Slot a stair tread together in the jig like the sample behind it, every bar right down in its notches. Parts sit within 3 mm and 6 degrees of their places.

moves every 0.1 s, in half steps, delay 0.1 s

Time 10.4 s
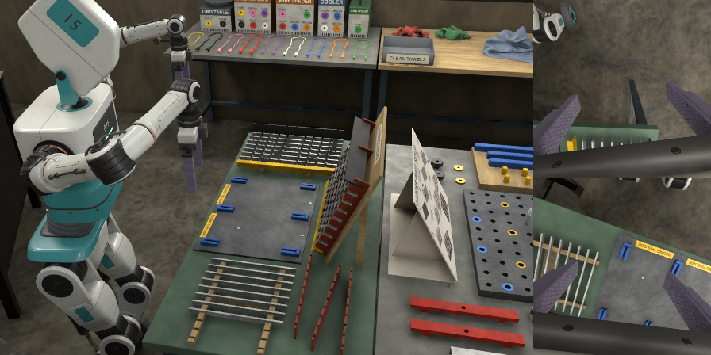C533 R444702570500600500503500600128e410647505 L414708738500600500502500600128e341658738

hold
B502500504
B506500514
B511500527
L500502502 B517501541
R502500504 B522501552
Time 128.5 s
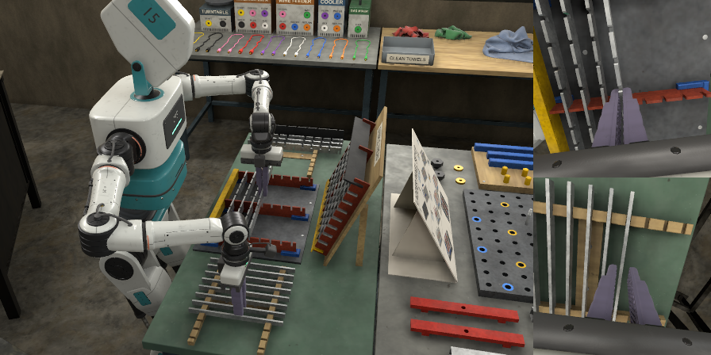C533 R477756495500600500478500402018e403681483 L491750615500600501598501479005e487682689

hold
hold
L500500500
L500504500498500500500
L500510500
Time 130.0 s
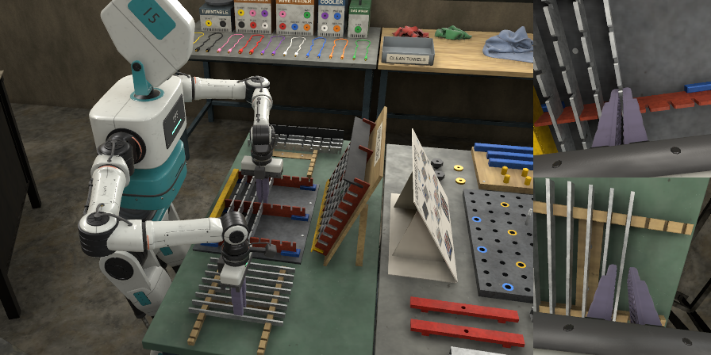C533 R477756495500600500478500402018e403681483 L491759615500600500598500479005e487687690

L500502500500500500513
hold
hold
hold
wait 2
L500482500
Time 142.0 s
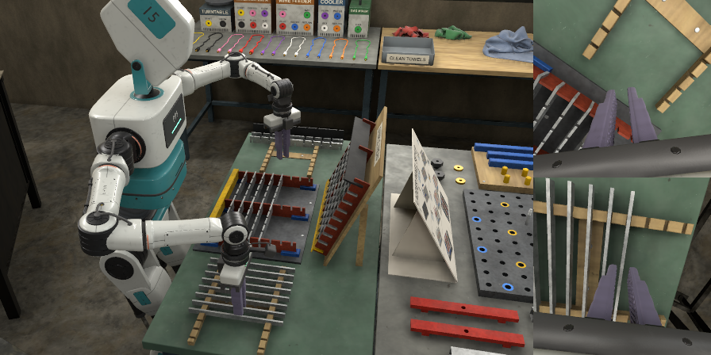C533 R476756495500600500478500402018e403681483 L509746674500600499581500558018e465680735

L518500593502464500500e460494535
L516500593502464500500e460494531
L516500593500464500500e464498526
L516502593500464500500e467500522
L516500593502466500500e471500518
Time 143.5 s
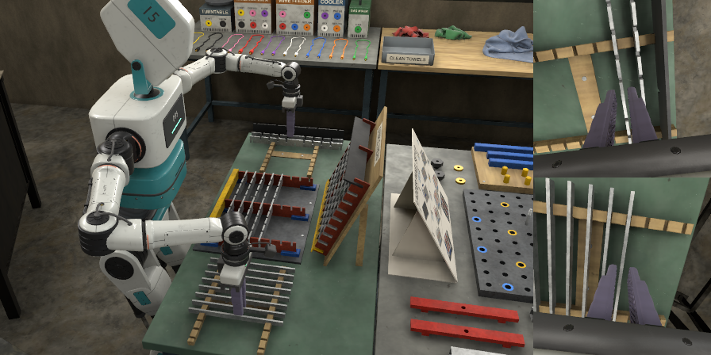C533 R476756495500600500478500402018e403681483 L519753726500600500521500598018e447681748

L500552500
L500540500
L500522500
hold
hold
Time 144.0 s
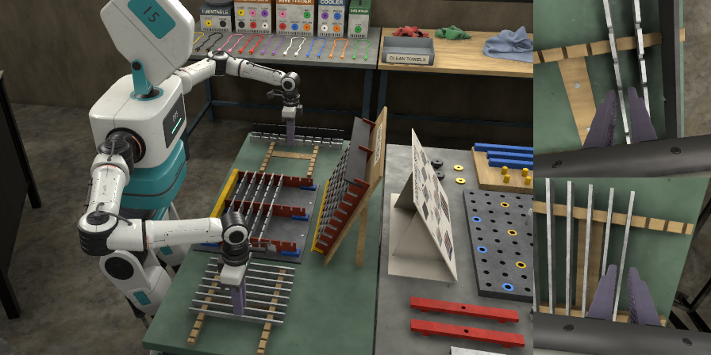C533 R476756495500600500478500402018e403681483 L519763726500600500521500598018e447683748

L500500500500500500482
hold
hold
hold
hold
hold
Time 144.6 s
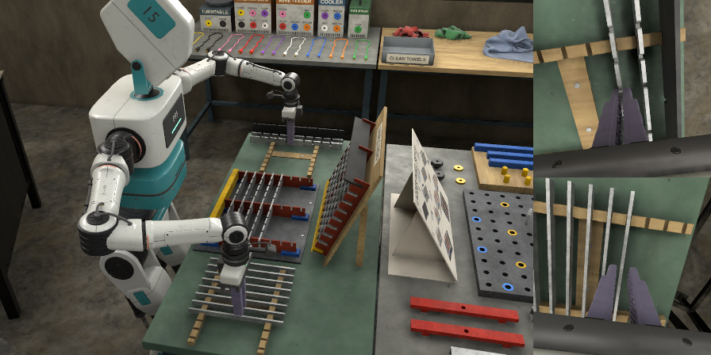C533 R476756495500600500478500402018e403681483 L519763726500600500521500598004e447683748

L500494500
L500462500
L500426494500502500500
L494420472500516500500
L486434445500530498500
L481460425500534498500e508488497
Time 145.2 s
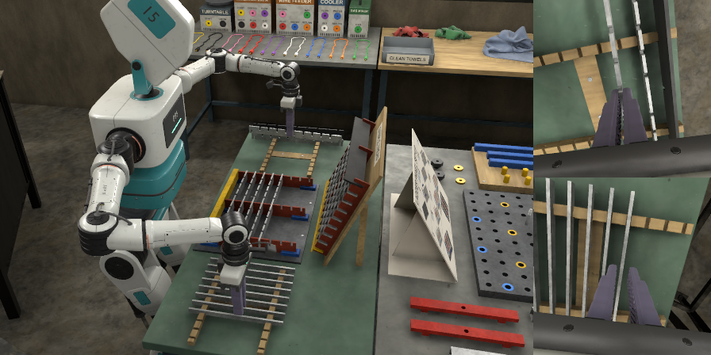C533 R476756495500600500478500402018e403681483 L517750722500600500529500596005e447681748

L476482413500534500500e517490491
L476496407500536502500
L480498405500536500500
L482498405500536500500
L484498407498536500500
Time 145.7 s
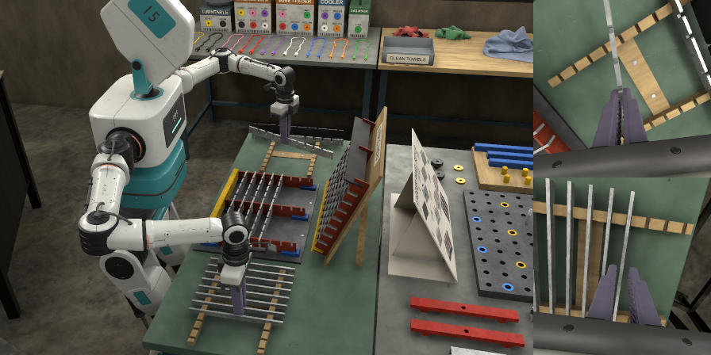C533 R476756495500600500478500402018e403680483 L511746695500600501563499578005e454680744

L486498407498536500500
L490498404498534500500e549496459
L492498404500534500500e551492455
L492496404500536500500
L494498404500536500500
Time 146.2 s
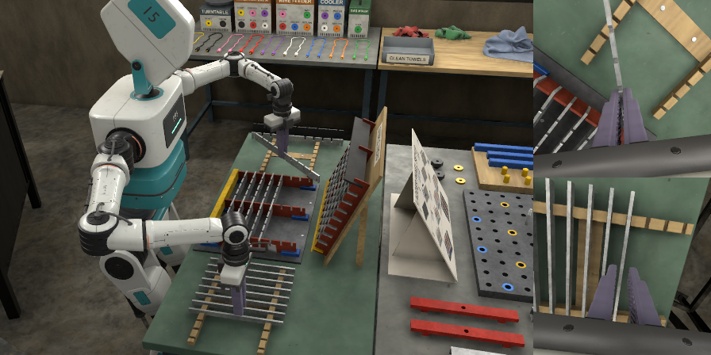C533 R476756495500600500478500402018e403681483 L509746671500600501583499555005e465679734

L496496404498534500500
L496498406498536500500
L498498406498536500500
L498498404498534498500e539496423
L498498404498534498500e535494420
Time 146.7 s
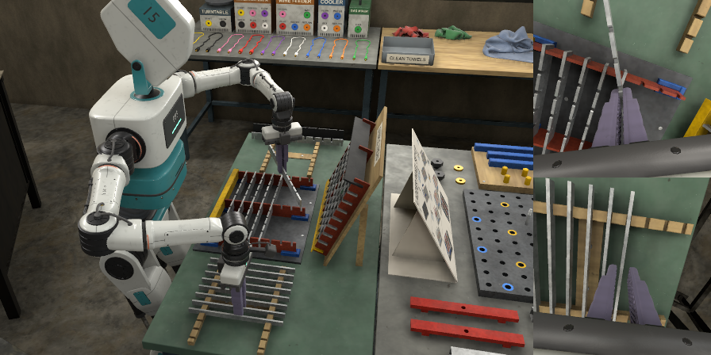C533 R477756495500600500478500402018e403681483 L508746645499600501597500523005e479680716

L498498406498536500500e529494422
L498498406498536500500
L498500408500534498500
L498504414500532498500
L498512436498524500500
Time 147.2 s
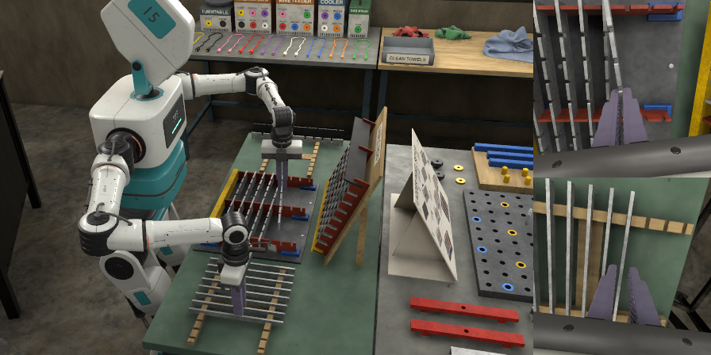C533 R476756495500600500478500402018e403681483 L507747617500600502599500486005e487680688

L499516460498516500500
L499510484
L500502496498502498500
hold
hold
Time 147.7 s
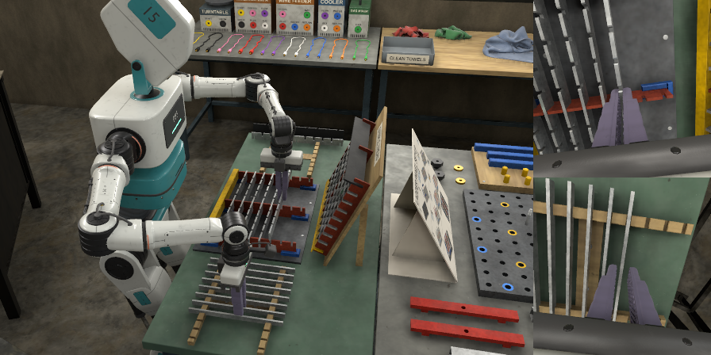C533 R476756495500600500478500402018e403681483 L507750611501600501598499479005e488682683

L500500500498500502500
L500504498496502502500
L500508500
L500512500
L500516500
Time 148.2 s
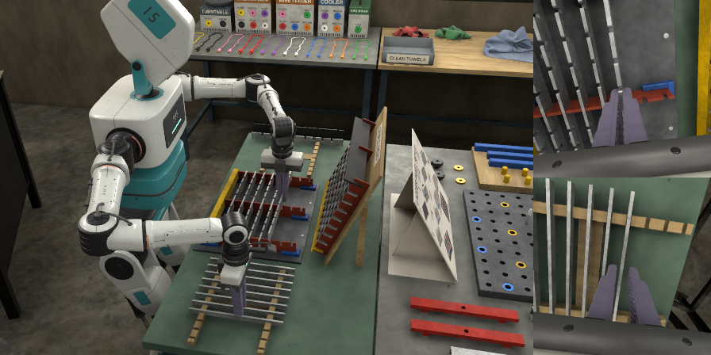C533 R476756495500600500478500402018e403681483 L507752611500600499598500478005e488683684

L500516500
L500514500
L500514500
L498518500
L500522500
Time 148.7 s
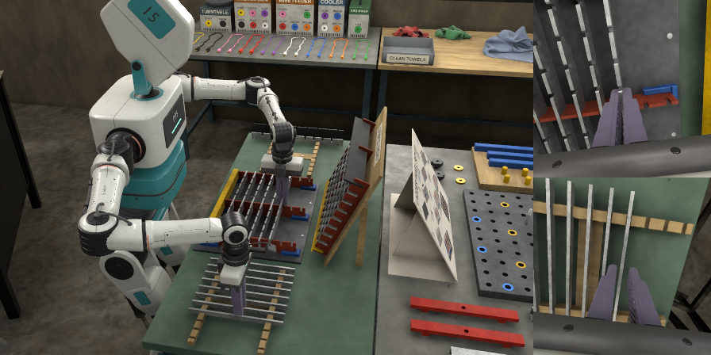C533 R476756495500600500478500402018e403681483 L507757611500600499598500478005e487685684

L500512500
hold
hold
L500502500500500502513
hold
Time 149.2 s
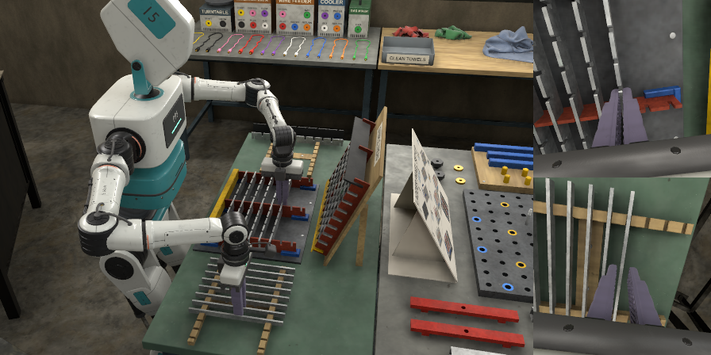C533 R476756495500600500478500402018e403681483 L507759611500600499598500478005e487687684

L500502500500500500500
hold
L498496500
L500468500
L500440504500498500500e502464506
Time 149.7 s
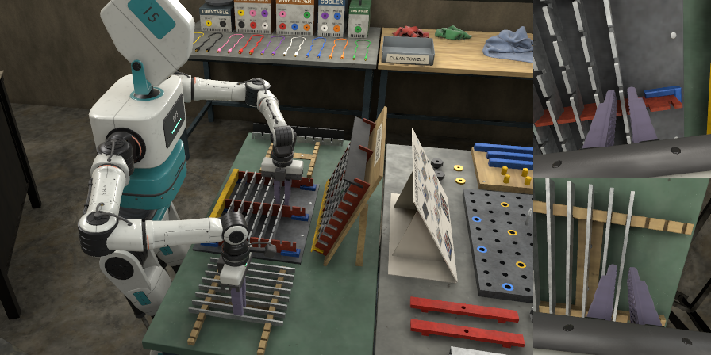C533 R476756495500600500478500402018e403681483 L507756611499600499598501478018e487686684

L504436530500486500500
L506448560500472500500
L509470584500466500500
L512488595500464500500
L511498602502464502500
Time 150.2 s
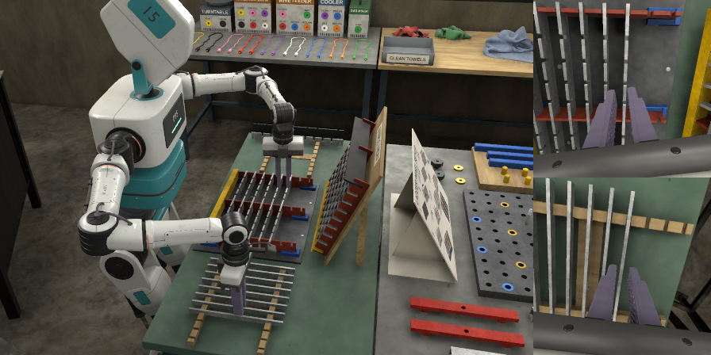C533 R476756495500600500478500402018e403680483 L509745628500600499600500503018e485680700

L511500602502464502500e471494584
L511500602502464502500
L513500601502464500500
L511500602500464500500
L511500602500464500500
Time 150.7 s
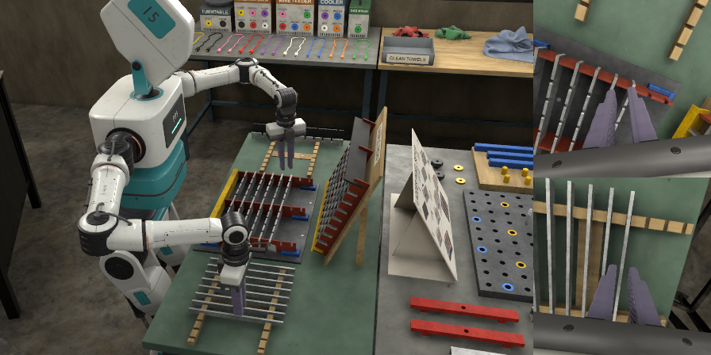C533 R476756495500600500478500402018e403681483 L512745656500600499593500537018e475680723

L511500602502464502500
L512500599502464502500e455494555
L512500599500464500500e453492551
L513500601500464500500
L511500602502464500500
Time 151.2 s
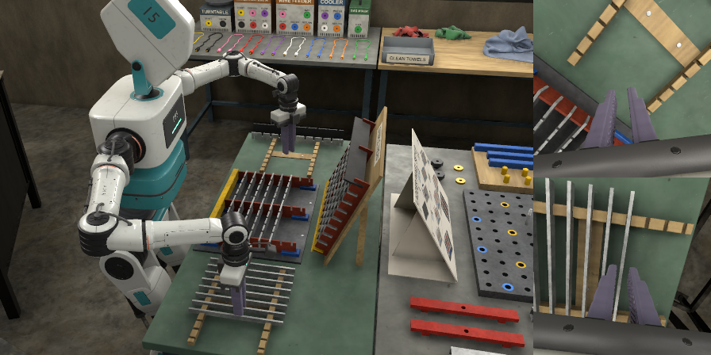C533 R476756495500600500478500402018e403681483 L515745684500600499574501567018e461679738

L510500600502464500500
L510500600502464500500
L513500601502464500500
L513500601502464500500
L511500602500464500500
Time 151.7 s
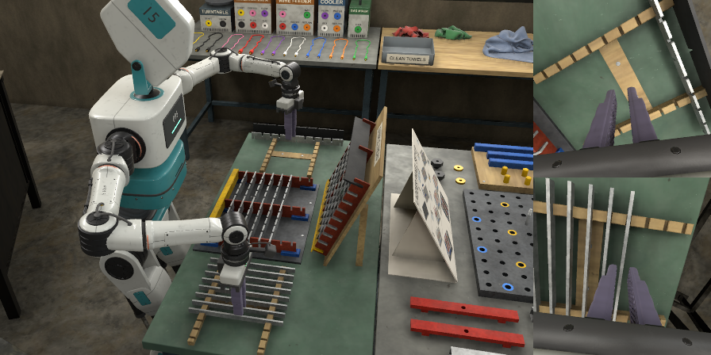C533 R476756495500600500478500402018e403681483 L518745712500600500547500588018e451680746

L510504598500466500500e477496516
L512506589502468500500e485494509
L508512566502476500500
L505516542502484500500
L503512520502492500500
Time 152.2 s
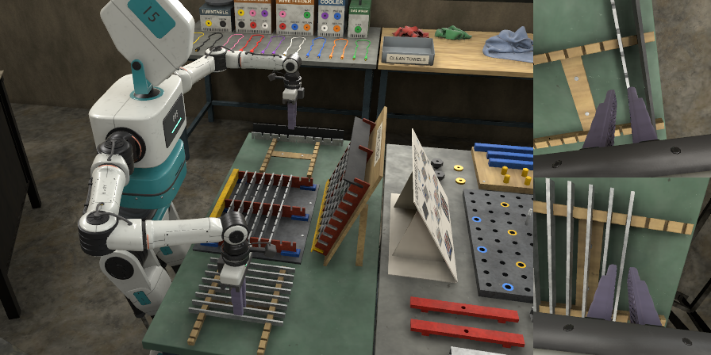C533 R476756495500600500478500402018e403680483 L520747732500600500524501597018e447679748

L502504506
L500500500
hold
L500504500
L500532500
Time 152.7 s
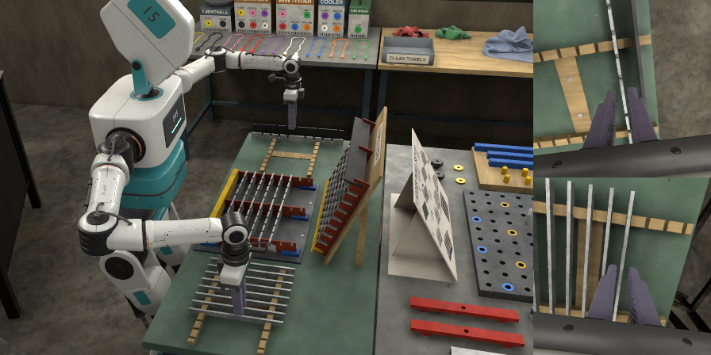C533 R476756495500600500478500402018e403680483 L520748734500600500522500598018e447680748

L500562500500498498500
L500568500
L500556500
L500532500
hold
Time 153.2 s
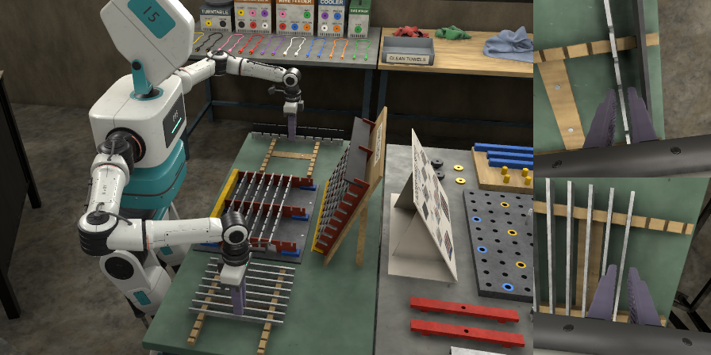C533 R476756495500600500478500402018e403680483 L520763734500600500521500598018e447683748

hold
L500498498500500500482
hold
L500500500
hold
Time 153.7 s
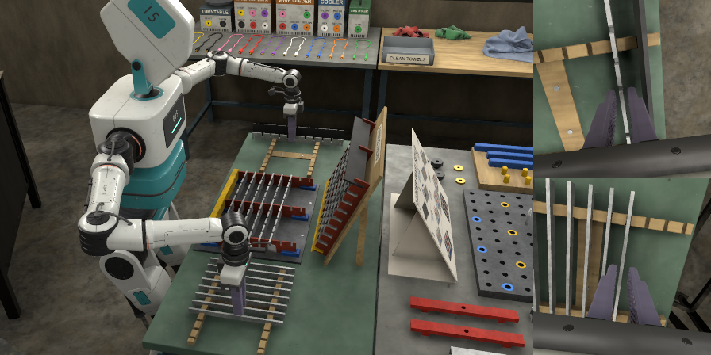C533 R476756495500600500478500402018e403680483 L520763734501600500521500598014e447683748

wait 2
L500496500
L500476500
L500450500
L502426500
L500414494500502500500
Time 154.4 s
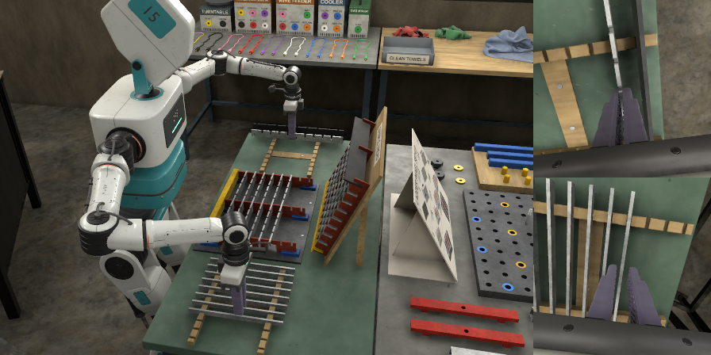C533 R477756495500600500478500402018e403680483 L520756734500600500521500598005e446681748

L496426472500516500500
L491450447500532500500e504484500
L487472429500538500500e506490498
L485488419500538500500e512496495
L485496417500538500500e516500493
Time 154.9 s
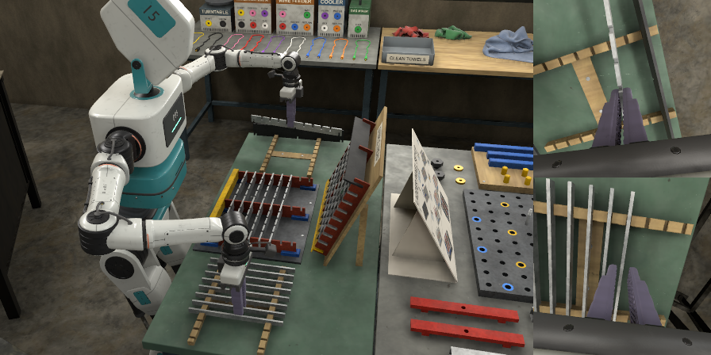C533 R476756495500600500478500402018e403680483 L518742722500600501543499590005e448679748

L485498417498538500500e519500491
L487498417498536500500e523500484
L491498416500536500500e529500482
L493496416500538500500e536500476
L493496416498538500500e538500473
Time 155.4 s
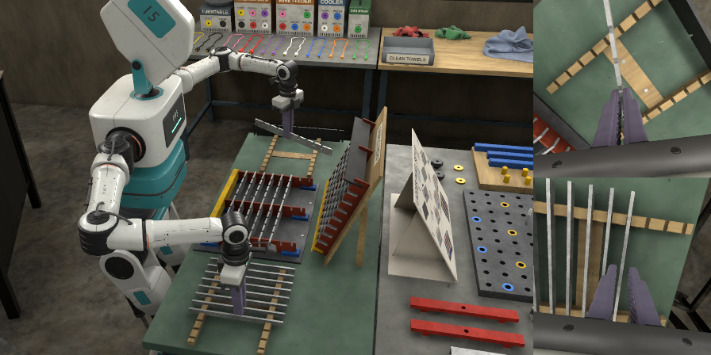C533 R476756495500600500478500402018e403680483 L515742699500600501573499569005e456679743

L495498416498536500500e540498469
L497498416498538500500e542498465
L497498416500538500500e542498461
L499498416500536500500e543500457
L499496416498536500500e543500453
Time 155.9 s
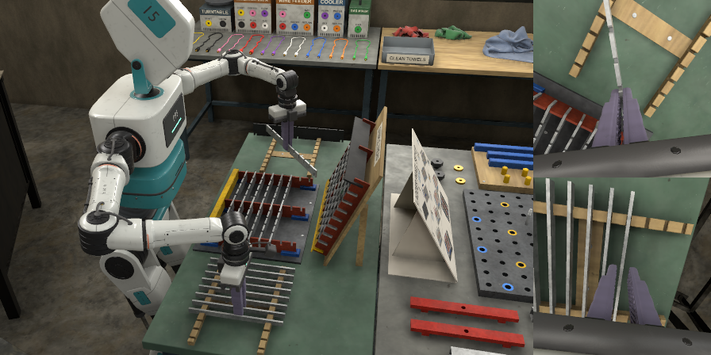C533 R477756495500600500478500402018e403680483 L513742675500600501592500538005e468678732

L501496416498538500500e541498449
L501498416500538498500e537496448
L501498418500538498500e538498441
L503496418498536500500e534496440
L503496416498536500500
